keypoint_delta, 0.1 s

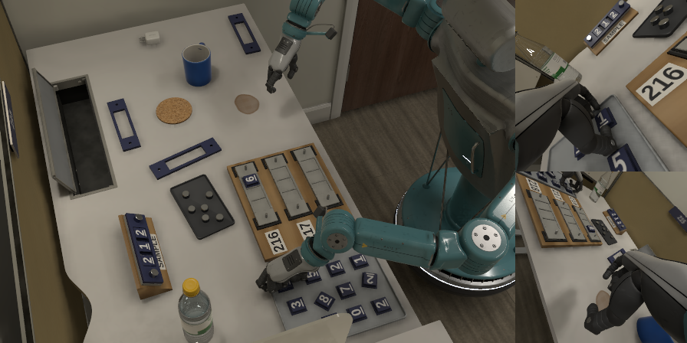R 67 1135 1181, 0 100 0, -65 0 -76, 35, tips 15 12 111, 15 82 112, 6 44 74. L 58 1223 633, 0 100 0, 94 0 33, 21, tips 16 -22 106, 17 -72 108, 6 -43 74. Base. Camera 1228, 0 79 62, 100 0 0

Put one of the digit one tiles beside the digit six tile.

R500500500t500500500i500500500m500500500 L500501500494500498507500502t501495500i501505500m500500500
